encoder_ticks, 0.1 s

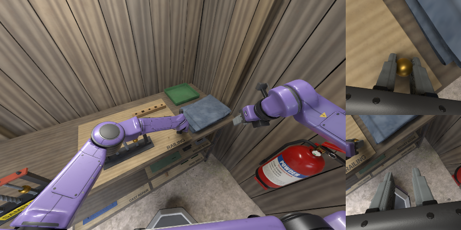R joints 158 89 47 134 56 108 11, 423 -319 315, 43 0 -90, 0 -100 0, 32. L joints 88 -7 62 59 65 56 41, 605 -109 38, 42 -16 -89, -36 -93 0, 26. Torso joints 816. Base. Head -5 46. Camera 131 -7 683, 69 -6 -72, -9 -100 0
3842,3057,2583,3576,2682,3278,2172,32,3053,1970,2751,2720,2787,2681,2515,26,816,0,0,2048,1992,2571

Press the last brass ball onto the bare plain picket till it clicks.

3842,3058,2584,3577,2681,3279,2172,32,3132,1997,2777,2784,2808,2740,2513,0,816,0,0,2048,1991,2571
